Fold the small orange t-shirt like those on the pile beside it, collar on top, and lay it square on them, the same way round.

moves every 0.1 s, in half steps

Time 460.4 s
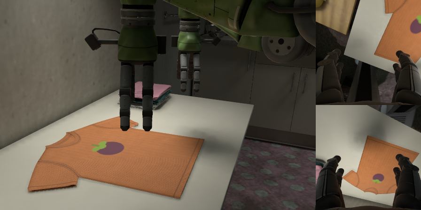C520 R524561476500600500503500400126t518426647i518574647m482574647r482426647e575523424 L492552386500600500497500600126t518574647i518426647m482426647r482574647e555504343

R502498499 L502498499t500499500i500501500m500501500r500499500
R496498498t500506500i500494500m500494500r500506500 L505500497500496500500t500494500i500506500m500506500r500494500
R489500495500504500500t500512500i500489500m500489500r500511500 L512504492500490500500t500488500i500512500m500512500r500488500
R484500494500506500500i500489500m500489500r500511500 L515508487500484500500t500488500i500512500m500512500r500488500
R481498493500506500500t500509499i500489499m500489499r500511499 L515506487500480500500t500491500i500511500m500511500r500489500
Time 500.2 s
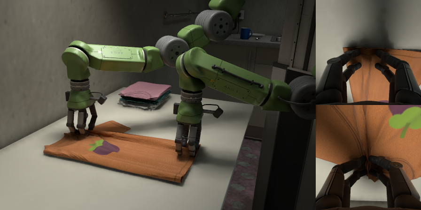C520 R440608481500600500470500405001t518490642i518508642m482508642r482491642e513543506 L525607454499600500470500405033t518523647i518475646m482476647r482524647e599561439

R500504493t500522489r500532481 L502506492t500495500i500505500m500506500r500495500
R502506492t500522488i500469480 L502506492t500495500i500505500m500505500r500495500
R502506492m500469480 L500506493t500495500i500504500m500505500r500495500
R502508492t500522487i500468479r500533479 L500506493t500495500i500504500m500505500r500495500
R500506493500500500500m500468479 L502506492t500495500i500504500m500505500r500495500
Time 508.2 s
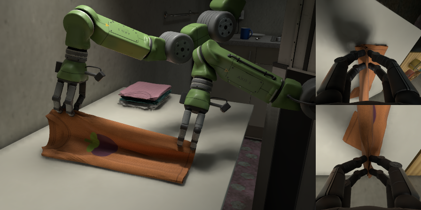C520 R437581457480597489483486402001t518491644i518508643m482508643r482492643e515539498 L522596439476588458491455411000t518503647i518487646m482488646r482505647e607561438

R502518525496504498500 L503508512496504498500
R504518527495504496500 L503508512496504498500
R505520525495502496500 L503508512496504498500
R505520525495502496500 L505508514497504495500
R504520524496502498500 L503508515
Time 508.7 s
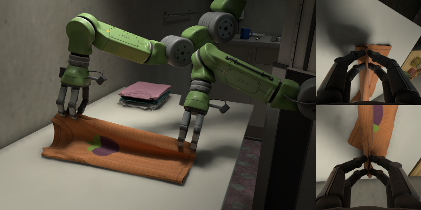C520 R437586463483598486480482404001t518491643i518508643m482508643r482492643e516543502 L523598443478587456486452413000t518503647i518487646m482488646r482505647e606561439

R504520524496504498500 L503506515498502497500
R504522524498504497500 L505506514498502497500
R504520524497502495500 L503508512499504496500
R505518521498502497500i500466478 L503508512499504496500
R505520521498502497500 L503508512499504496500
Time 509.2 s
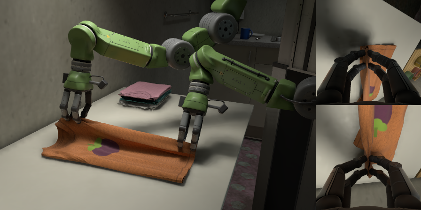C520 R438592469486598484476481405001t518491644i518508643m482508643r482492643e517545506 L523600446480587455482452414000t518503647i518487646m482488646r482505647e604561440

R505522521498502497500 L503506512499502496500
R503520519498502497500i500466477m500466478 L502506511501502494500
R505520518498504497500 L502506511
R504520517498502497500 L504508509499502496500
R506520515498502497500t500524486r500534478 L504508509499502496500
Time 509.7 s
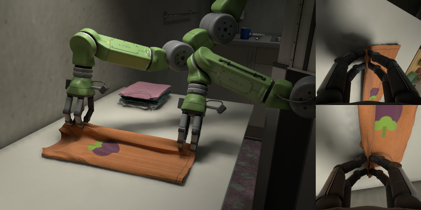C520 R438598474489598482474479406001t518491644i518508643m482508643r482491643e518548509 L523603449483588456478453415000t518503647i518487646m482488646r482505647e602561441

R505516514498502497500 L504506509499502496500
R505518514499502496500 L504506509501502497500
R503516512499500496500m500466477 L504506509501502497500
R505516511 L504506509499502496500
R505514511499500498500 L504506509
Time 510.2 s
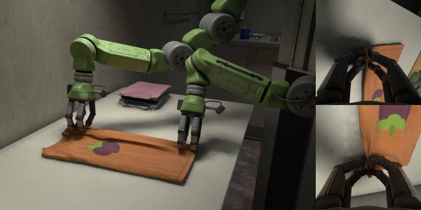C520 R439603477492598481473479406001t518491644i518508643m482508644r482492643e518548511 L524604451485588456475453415000t518503647i518487646m482488646r482505647e601561442

R505514511498502497500 L504506507498500497500
R504512509 L504504507
R503512508501500497500 L503502508499500498500
R503512505501500497500 L503504505501500497500
R502506503 L504502502
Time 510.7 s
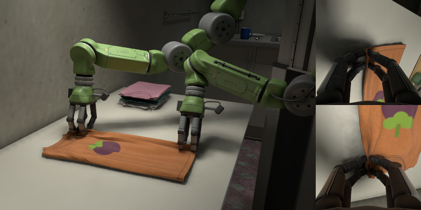C520 R440606479494598480471479407001t518491644i518508643m482508644r482492643e518549512 L524606453487588455474453415000t518503647i518487646m482488646r482505647e599560443

L503500501
hold
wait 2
L503498501500502500500
R503496501t500517490i500473483m500473483r500527483 Lt500476484i500537478m500535478r500467476
Rt500498499i500497497m500497497r500503497 L503496501499502503500t500501496i500512494m500510494r500494493
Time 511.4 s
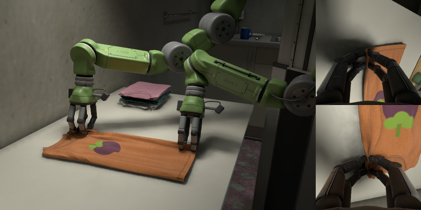C520 R440606479494598480471479407001t518490644i518508643m482508644r482492643e518549512 L524605453487588455474453416001t518503647i518487646m482489646r482505647e599560443

R503496501501502502500t500478503i500521503m500521503r500479503 L503496501499502503500t500526500i500484500m500483500r500523500
R502498503t500474503i500529503m500528503r500472503 L504496502500502500500t500526500i500476501m500475501r500530500
Rt500475502i500530503m500531503r500469503 L502496503503502498500t500533499i500470501m500470501r500534500
R503496505502500499500t500489500i500516501m500516501r500484501 L502496503t500516499i500484500m500483500r500518500
R504498507t500494500i500505500m500505500r500495500 L503498505504500499500t500506500i500490500m500490500r500506500
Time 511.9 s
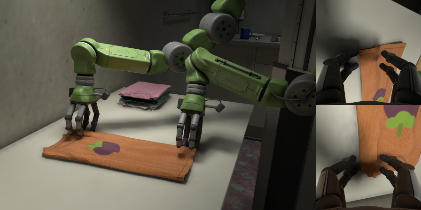C520 R440606480494598481470480407057t518463646i518537646m482538647r482464646e518549512 L525604454486589457472454415055t518538646i518467646m482467645r482538646e599560443

R504498507 L506500508i500493501m500493501
R504498509503500501500t500501500 L506498508504500499500i500493501r500498500
R504498509t500504500i500494500m500494499r500505500 L507498510i500493501m500494501
R506496508t500509499i500487498m500487498r500513498 L507498510503500498500m500495501r500499500
R506496508t500500501i500501500m500500501r500499500 L507498510i500495501
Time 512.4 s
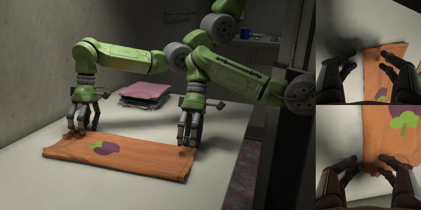C520 R441606482494598482470481406045t518468646i518529646m482530646r482471646e519550513 L526604457487590459472457414058t518536647i518462646m482462646r482536646e599560443

R505496511502500499500m500504501r500496501 L506496508503498498500m500497501
R504496509t500496501i500507501m500507501 L504496509
R506494508 L504494509504500499500i500499500m500501500
R506492508503500501500r500499500 L504492509507500500500i500503500m500503500
R506490508504500499500 L504490507511500498500i500504499
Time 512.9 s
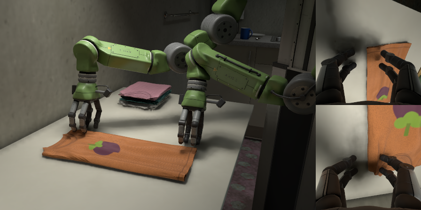C520 R441604485494599484470483406055t518464647i518535646m482536647r482464647e519550514 L526602459488592463472461412060t518536647i518461647m482462647r482536647e599559444

R504488507506500498500 L504488507511500498500
R504488507 L504486507511500498500
R503484505504500499500 L504486507511500498500i500501500m500501499
R503482505506500498500 L502484503511500495500
R504478502506500498500 L503478501511500495500
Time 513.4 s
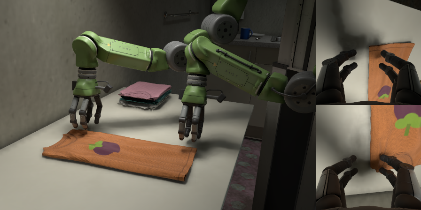C520 R442601487496599489470488405055t518464647i518535646m482536647r482464647e519549513 L527599461491596472471471409057t518536647i518464646m482464646r482536647e599558443

R503474501506500498500 L503474501512500497500
R503472501506500498500 L503472501512500497500
R503472501506498498500 L502474499512502497500
R504476499504486499500 L498480494509514496500
R508480497503472501500 L495486486505528494500
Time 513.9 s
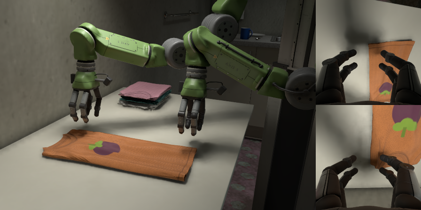C520 R442595487497600493476492403055t518464647i518535646m482536647r482464647e517546512 L527593460493598482464481409057t518536647i518464646m482464646r482536647e598555442

R512484497502464499500 L487488477501536494500
R515486494503462501500 L479488469502536496500
R520486494501464502500 L473490460502536496500
R522486493501464502500 L467492455502536496500
R526488492503464501500 L465492451502536496500
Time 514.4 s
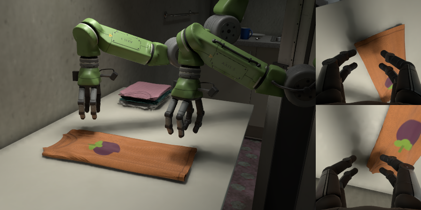C520 R446592485499600493509494401055t518464647i518535646m482536647r482464647e519545512 L520591451493599487436485425057t518536647i518464646m482464646r482536647e596553441

R528488491503464501500 L461490449502536496500
R529490490503464501500 L457492447501536497500
R529490490503464501500 L454494449501536497500
R531492489502464499500e518494495 L453494452503536498500
R531492489502464499500e521492498 L454494457503536498500e478490493
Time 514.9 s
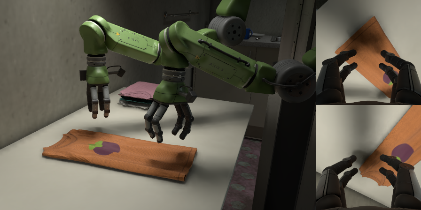C520 R454589483500600495540496408055t518464647i518535646m482536647r482464647e524545511 L507589439493599492415490449057t518536647i518464646m482464646r482536647e587550439

R533494488501464502500 L456496464501534497500
R533496488501464502500 L458498473501534497500
R529496490503468501500 L460496484502532496500
R528498488503470501500 L464496490501530497500
R530500487502474499500 L466498496502526499500
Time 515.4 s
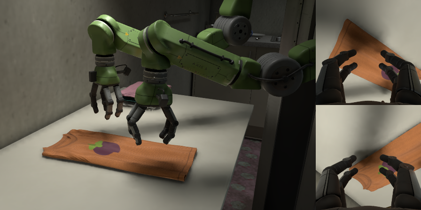C520 R461589480500600497565498424055t518464647i518535646m482536647r482464647e530545511 L497589433495600494403494476057t518536647i518464646m482464646r482536647e576545437

R530498487500476500500 L468498500502524499500
R529498485500478500500 L467498501502522499500
R529500485503478501500 L466498499502522499500
R529500485503480501500 L467500498502522499500
R531500481500478500500 L467500498502522499500
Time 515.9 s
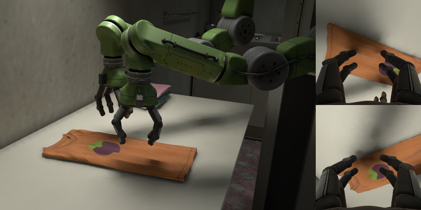C520 R468589476500600498579499438055t518464647i518535646m482536647r482464647e535545510 L488589433497600497400496496057t518536647i518464646m482464646r482536647e567542436

R531500481500478500500 L468500500502522499500
R531500481502478499500 L468500500502522499500
R531500481501478502500 L468500500502520499500
R533502480501478502500 L467502498502520499500
R533502478500478500500 L467502498502522499500
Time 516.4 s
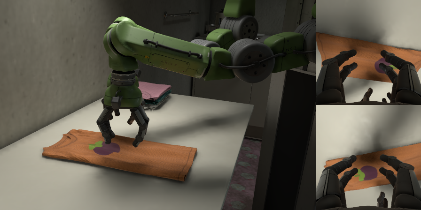C520 R476590471500600499589500455055t518464647i518535646m482536647r482464647e540546510 L479590433499600499401499515057t518536647i518464646m482464646r482536647e557537436

R533504478502478499500 L468502500502522499500
R533506478502478499500 L468502500502522499500
R533506480501480502500 L471504500500520500500
R520502487500488500500 L483502500500512500500
R511500495 L496500501500506500500
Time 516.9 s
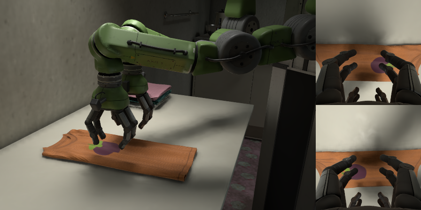C520 R482591466500600500595500470055t518464647i518535646m482536647r482464647e544547509 L472591433500600500405500530057t518536647i518464646m482464646r482536647e549532435

hold
R503498501500500500500 L503498501
L503498501
R499506498 L502506503
R497516495 L501516504
R497522495 L502522506
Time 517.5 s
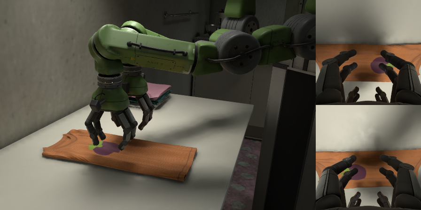C520 R482593466500600500595500470055t518464647i518535646m482536647r482464647e543547509 L472593434500600500405500531057t518536647i518464646m482464646r482536647e549532436

R497526495 L502524506
R497528495 L502528506
R498530497 L501528504499498503500
R502528499499500503500 L504528502
R503526501 L503528501
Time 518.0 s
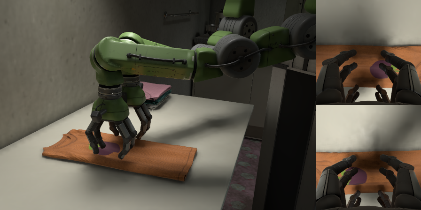C520 R481600465500600500595500470055t518464647i518535646m482536647r482464647e543550509 L471600435499600500405500530057t518536647i518464646m482464646r482536647e549535436

R503522501 L503522501
R502518499 L503516501
L503510501
R503502501
hold
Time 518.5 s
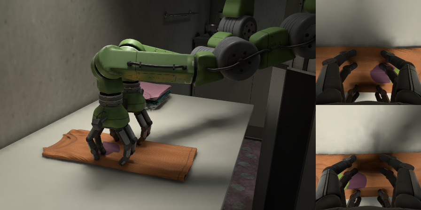C520 R481604465499600500595501470055t518464647i518535646m482536647r482464647e544552509 L471604435499600500405499530057t518536647i518464646m482464646r482536647e549536436

hold
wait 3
R502500499 L502500499
R502504499 L502502499
R503506501 L503504501
R503506501 L503506501
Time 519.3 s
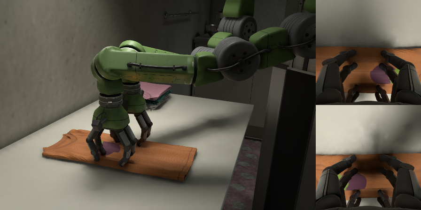C520 R481605465499600500595501470055t518464647i518535646m482536647r482464647e544552509 L471605435499600500405499530057t518536647i518464646m482464646r482536647e549536436

R501504502 L503506501
R500506500 L502506499
R502506499 L502506499
R502508499 L503506501
R503508501i500501500 L503508501
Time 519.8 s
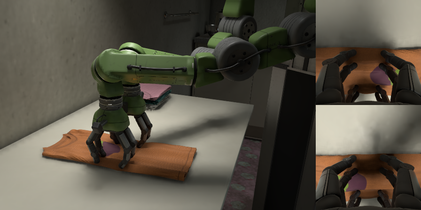C520 R481607465499600500595501470055t518465647i518535646m482536647r482465647e544553509 L471607435499600500405499530057t518536647i518464646m482464646r482536647e549536436

R503510501t500499500 Lm500500501
hold
R501510502 L503508501
hold
R503510501i500501501r500499500
Ri500501501
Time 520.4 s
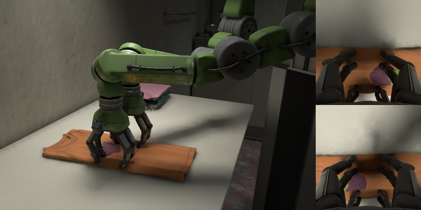C520 R481607465499600500595501470055t518464647i518535646m482536646r482464646e544553509 L471607435499600500405499530057t518536647i518464647m482464647r482536646e548536436

Li500501501
Rt500499499 Lr500501501
Ri500502501
Lm500501500
Rt500501500i500500501m500498500r500501500 Lt500498500i500503500m500502500r500499500
R501510502t500504500i500496500m500495500r500505500 L502508499t500495500i500506500m500505500r500495500
R497508502t500504501i500495500 L498508501t500495500
R495508503t500504501 L497508502t500495500m500505500r500495500
R495508503t500504500i500495500m500495500r500505500 L497508502t500495500i500506500m500505500r500495500
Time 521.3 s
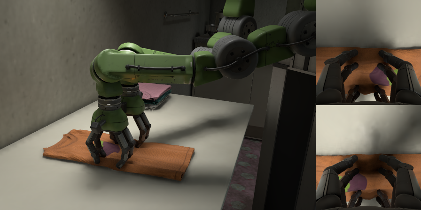C520 R480607465499600500595500470048t518469646i518533646m482533646r482468646e543553509 L470607435499600500405499530047t518531647i518468647m482467646r482531647e547535436

R496510505t500505500r500505500 L497506502t500495500i500506500m500505500r500495500
R495510503t500505500i500496500m500495500 L497508502t500495500m500505500r500495500
R495510503i500496500m500495500r500504500 L497508502t500495500i500506500m500505500r500495500
R495508503t500504500r500504500 L497506502t500495500i500506500m500505500r500495500
R496508505t500504500i500496500m500496500r500504500 L497508502t500495500i500506500m500505500r500495500
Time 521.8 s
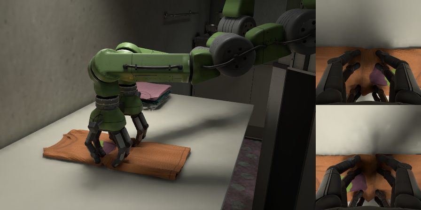C520 R478607466499600500595500470038t518475646i518529646m482529646r482475646e542552509 L469607436499600500405499530033t518523647i518475647m482473646r482525647e546534436

R496508505t500504501i500496501m500496501r500504501 L497508502t500494500i500506500m500505500r500495500
R495508503t500504501m500496501r500504501 L497508502t500494500i500506500m500505500r500495500
R495508503t500504500i500496500m500495500 L497508502t500494500i500505500m500505500r500495500
R496510505t500505500i500495500m500494500r500504500 L497508502t500494500i500505500m500504500r500495500
R496508505t500506500m500494500r500505500 L497508502t500494500i500505500m500504500r500495500
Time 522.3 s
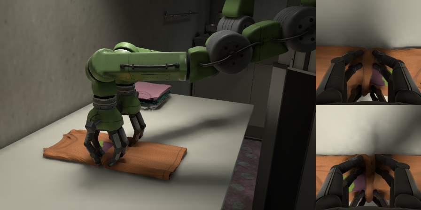C520 R477607466499600500595501470027t518482647i518525646m482524647r482481646e541552508 L467607436499600500405499530018t518515647i518481647m482478646r482518646e544532437

R493508504i500496500m500495500 L497510502t500494500i500505500m500504500r500496500
R493508504t500505500i500496500m500495500r500504500 L497510502t500494500i500505500m500504501r500496501
R496508505t500505500i500496501m500495500r500504501 L498508501t500494500i500505500m500504501r500496501
R496508505t500505500m500495500r500504501 L498508501t500494499i500505500m500505500r500496500
Rt500505500i500496500m500495500r500504500 Lt500493499i500506500m500506500r500495500
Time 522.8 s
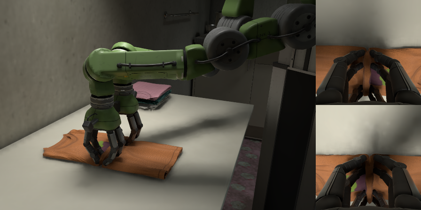C520 R475607467499600500595501470014t518490647i518520647m482518647r482487647e540552508 L465606437499600500405499530008t518509647i518485647m482482647r482512647e542530437

R499508503t500505500i500495500m500495500r500505500 L503510501t500493499i500507499m500506499r500495500
Rt500505500i500495500m500494500r500505500 Lt500498499i500502499m500506500r500495500
Rt500505500i500495500m500494500r500505500 Lt500499499m500506500r500494500
R504510502t500505500i500495500m500494500r500506500 Lr500494500
Rt500506499i500495500m500493499r500506499 L504508499m500502499r500493499
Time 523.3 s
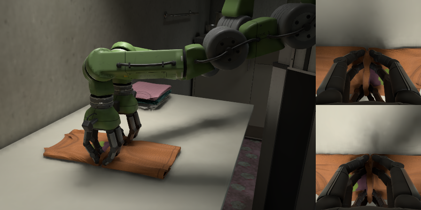C520 R475606467499600500595501470005t518495647i518516647m482515648r482491648e540552508 L465606437499600500405499530007t518508647i518485647m482485648r482509648e541530437

Ri500494500m500498499r500507499 Lt500489495i500515494m500516493r500485493
Ri500493499r500502499 Lt500478488i500531484m500532483r500470481
Rt500510495i500485494m500484493r500515493 Lt500469479i500543471m500544470r500459468
Rt500521488i500470484m500467483r500530482
Rt500530479i500458472m500455471r500541469
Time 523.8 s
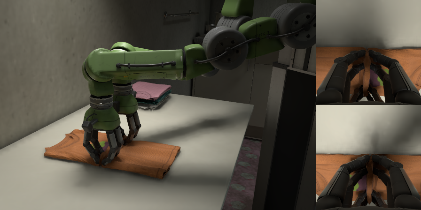C520 R475607467499600500595501470001t518497647i518515647m482514647r482494646e540552508 L465607437499600500405499530003t518506646i518487646m482487646r482506646e541530437

Rt500530479i500457471m500455470r500541469 Lm500541472
Rt500530479m500456470
Rr500540469
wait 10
R502508503
R502500503 L506498498
R502484503e500482500 L506480498e500482500
R503464501e500464500 L504462499e499462498
R503446501e499450498 L503444501500500500500e497448499
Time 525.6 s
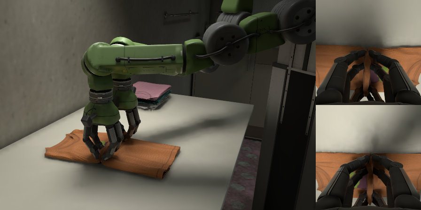C520 R474602467500600500595500470001t518498647i518514647m482514647r482495646e540548508 L465602437499600500405499530003t518506646i518487646m482487646r482506646e542527437

R506444501e497450499 L506444501e497450499
R504448499e496452498 L504448499e497450499
R502462499e496456498 L504462499e494450499
R500480500e497470499 L502480499e494464499
L502494499
